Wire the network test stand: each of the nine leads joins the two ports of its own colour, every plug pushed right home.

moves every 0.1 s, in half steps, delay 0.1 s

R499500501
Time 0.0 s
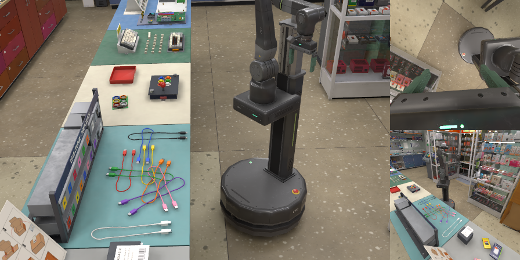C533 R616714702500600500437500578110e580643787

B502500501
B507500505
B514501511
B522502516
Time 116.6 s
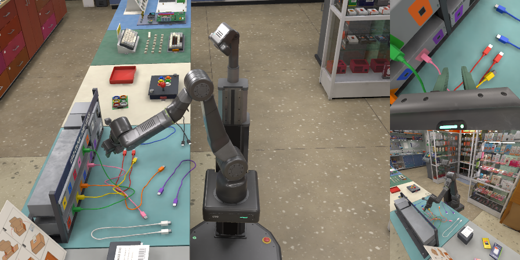C533 R400786641469585542581500559028e498693622

R564510523491570495500
R562512522491570495500
R560516523490568497500
R551522523490564499500
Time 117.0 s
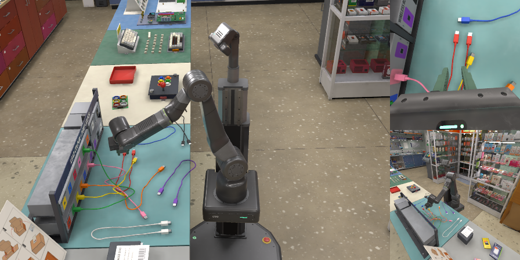C533 R412789646494589545599500512028e496694623

R541528522490560499500
R524530518494544500500
R510528514496526501500
R504516508
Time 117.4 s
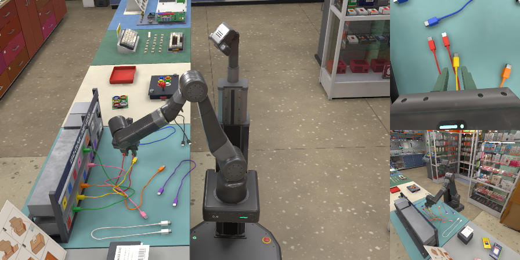C533 R418795650508591540598500479028e492695624

R502504501500504500500
hold
hold
R504510506
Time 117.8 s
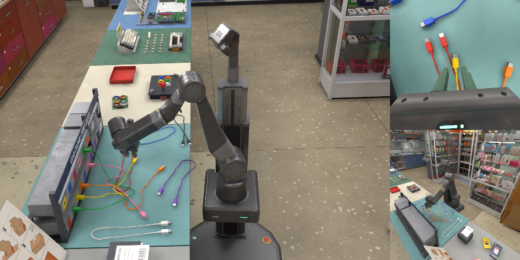C533 R418796650509591540597500477028e491695624

R506524513
R507532517
R505534516502500501500
R506532514
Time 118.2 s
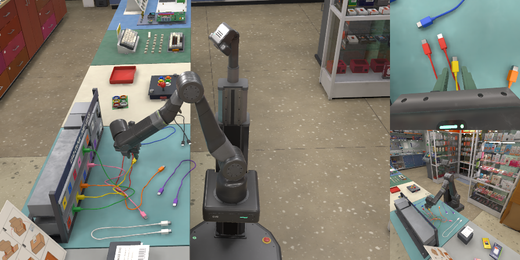C533 R419802653509591540597500477028e489696625

R505528512
R502516507
hold
hold
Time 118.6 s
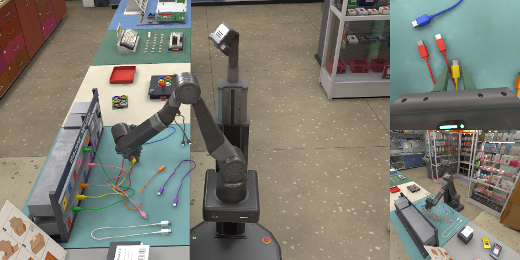C533 R419806655509591541597500477028e487697625

hold
R503498499500500500472
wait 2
R502500501
hold
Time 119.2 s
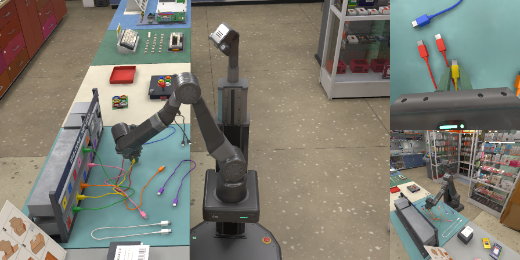C533 R419806655509591540597500477015e487697625

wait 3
R501484492
R499464483500498500500
R496442473500488500500
R493428468500476500500
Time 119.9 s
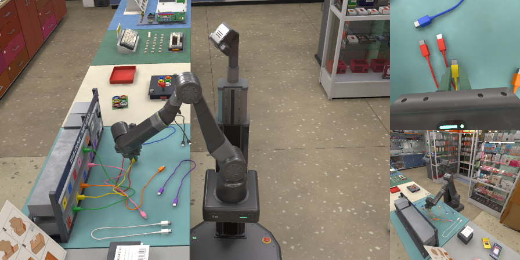C533 R419801653509591541598500479015e491696625

R491420462500468500500
R489422455500464500500
R485430443500462500500
R482442433500462500500
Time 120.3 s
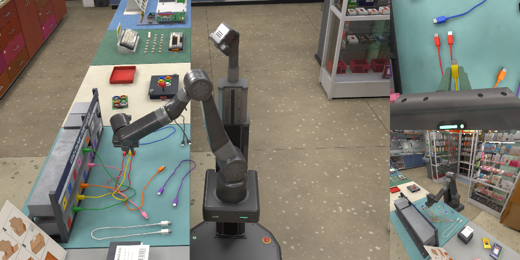C533 R417785644499591542600500503015e501692623

R478458424500462500500
R476472419500462500500
R472480416500462500500
R471486413498462499500
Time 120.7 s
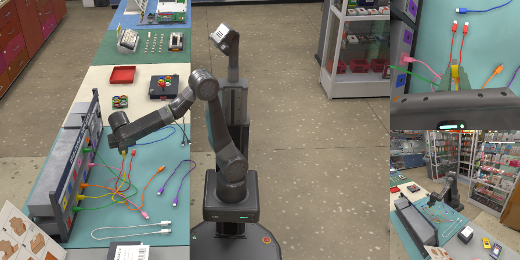C533 R411777628487591540595500531015e503692619

R471488413498462499500
R471490413499462502500
R473490414499462502500
R471488413498460499500
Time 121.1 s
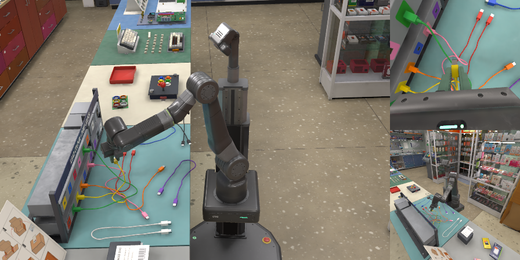C533 R405775609477591535583500556015e502693614

R471488415498462499500
R472488416500462500500
R473488414500462500500
R473488414498462499500
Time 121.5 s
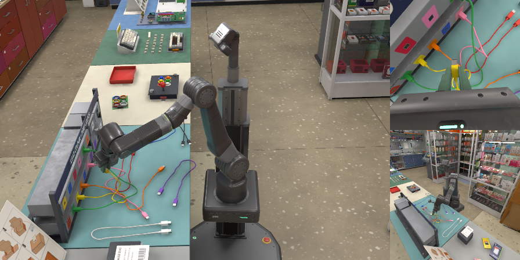C533 R399772591469591527564499577015e498695609

R471488415497462501500
R472488416499462502500
R473488414500462500500
R473488414500462500500
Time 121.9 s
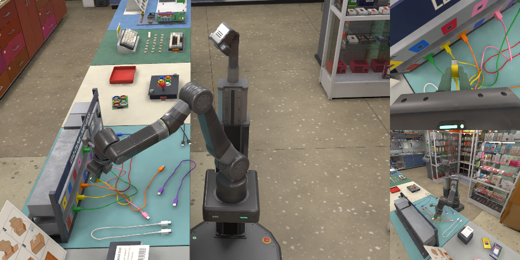C533 R392770572462591517540499592015e494698602

R471488415498460499500
R471488415497462501500
R471494421499464502500
R470502430500468500500
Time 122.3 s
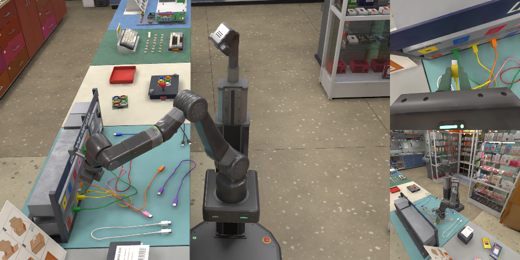C533 R386768554459591506513500599015e488704595

R472514455498478499500
R476524482
R488516498499496502500
hold
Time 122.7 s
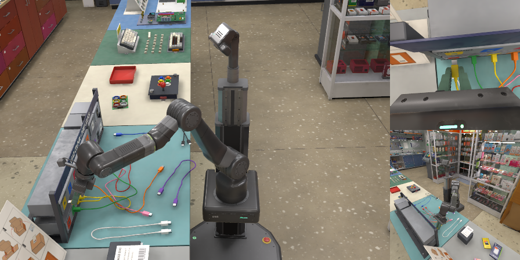C533 R380772546459591500500500600015e484708591

R503498503500500500500
hold
hold
R497498501499500504500
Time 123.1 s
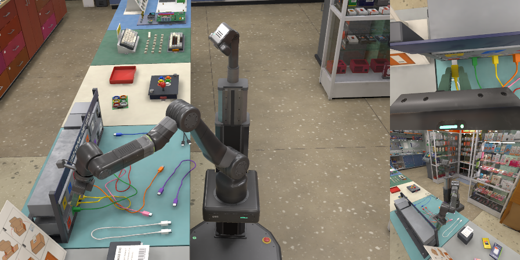C533 R380772546459591500499500600015e484708591

R493496502499500508500
R491496503499500508500
R489496503
R487498502
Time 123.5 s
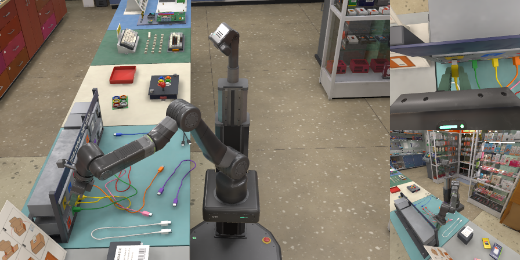C533 R377772546455589500499500600015e484708591

R485500501
R479500500
R471504499500500506500
R465508499499500510500
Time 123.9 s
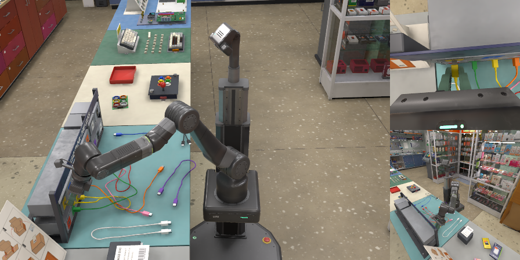C533 R377772546457590500499499600015e481710590

R459510497498500512500
R459508497
R481502500499500502500
R489500501499500502500
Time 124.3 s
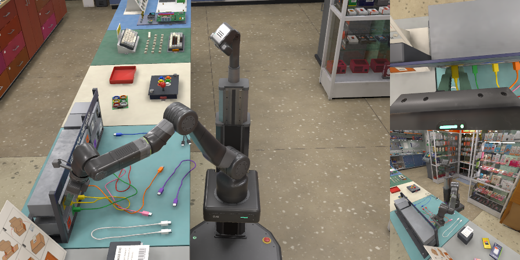C533 R374772546456590500499500600015e480711589

R497500501499500502500
R500500500
hold
hold
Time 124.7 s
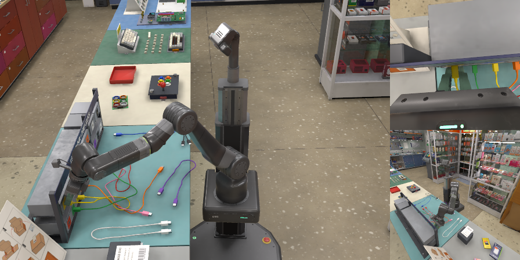C533 R374772546455589500499500600014e480710590

R497500501499500502513
hold
hold
hold
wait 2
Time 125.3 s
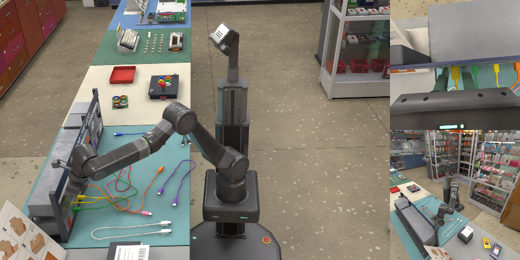C533 R373772546455589500499500600027e480710590

hold
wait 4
R503498503
hold
hold
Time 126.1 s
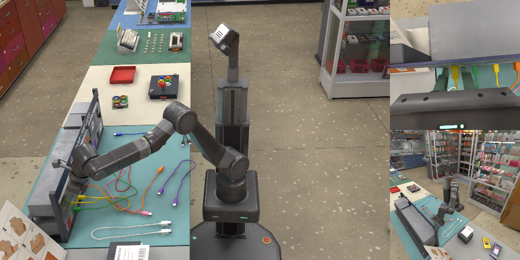C533 R374772546455589500499500600027e481710590

hold
R512482502
R523464505
R538450519
R546450540
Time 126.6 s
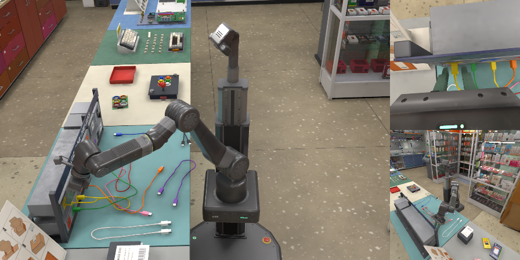C533 R378766547455589500499500600027e485706592

R545468569500498500500
R540492593
R533510605500498500500
R531514607
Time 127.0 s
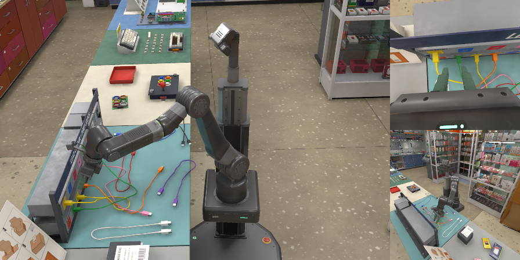C533 R386763565454589499498500600027e495697604

R532516605500498500500
R532518605
R532518605
R532516605501500503500
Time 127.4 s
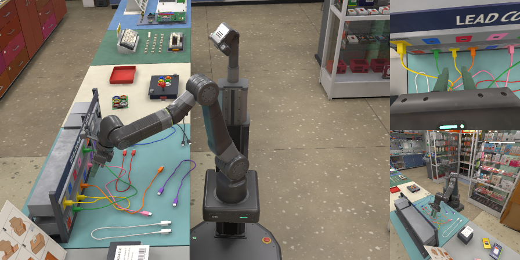C533 R392767587454589498497500600027e504692616

R532516605501498503500
R530516604
R530518604500498500500
R530518604
